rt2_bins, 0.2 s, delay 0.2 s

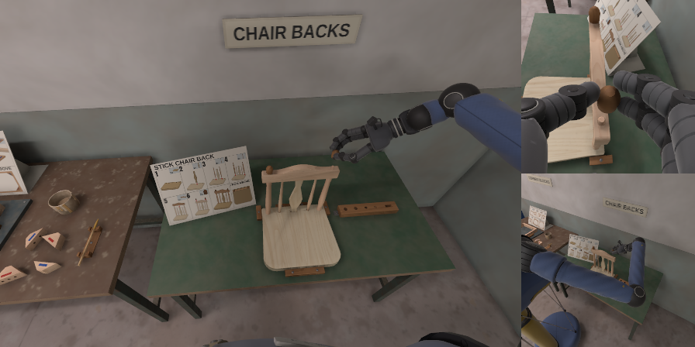R 740 -305 409, 10 79 -60, 100 -8 6, 15, tips 0 -20 176, 15 14 176, -15 21 178. Base. Camera 135 -12 997, 66 -2 -75, -3 -100 -1

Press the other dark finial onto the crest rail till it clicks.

0 128 128 122 128 128 128 255 128 128 128 128 128 128 128 128 128 128 128 128
